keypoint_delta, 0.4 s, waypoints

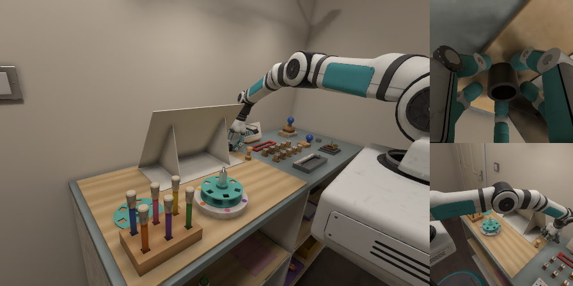R 108 390 1001, -22 97 -3, -86 -21 -47, 46, tips 0 -31 147, 29 -10 147, 19 25 147, -18 25 147, -30 -10 147. Base. Camera 420, 3 35 94, 100 -8 0

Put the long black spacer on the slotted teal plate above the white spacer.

R500500500477495487523506513t500508500i491503500m494493500r506492500l509503500 B500500500
